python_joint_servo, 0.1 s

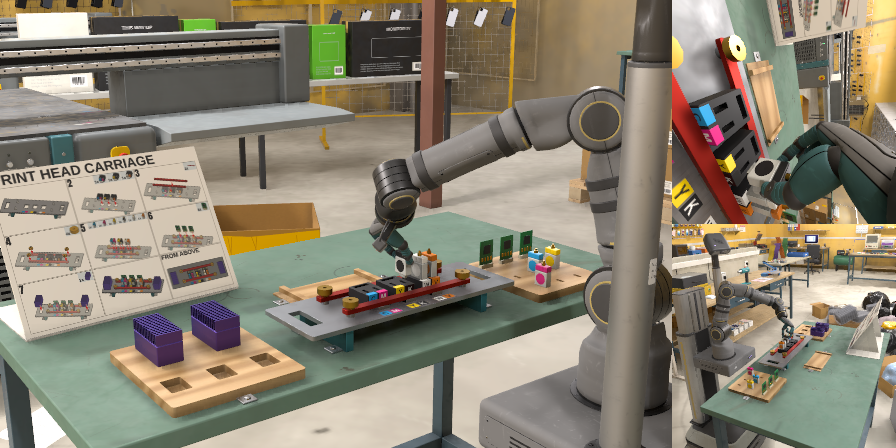R joints -7 6 33 111 -59 65 54, 441 124 938, 1 -58 -82, 100 1 0, 15, tips 14 19 104, 13 55 105, 6 38 53. Torso joints 430. Base. Camera -693 1029 1390, 80 -54 -26, -56 -83 -1
arm.servo_j([-0.126, 0.111, 0.576, 1.941, -1.026, 1.130, 0.949])
arm.gripper.move(0.015)
arm.move_thumb(0.014, 0.019, 0.104)
arm.move_index(0.013, 0.055, 0.105)
arm.move_middle(0.006, 0.038, 0.053)
torso.move(0.430)
base.move(0.000, 0.000, 0.000)

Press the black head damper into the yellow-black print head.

arm.servo_j([-0.119, 0.109, 0.574, 1.956, -1.025, 1.091, 0.935])
arm.gripper.move(0.000)
arm.move_thumb(0.017, 0.046, 0.095)
arm.move_index(0.017, 0.030, 0.094)
arm.move_middle(0.006, 0.037, 0.053)
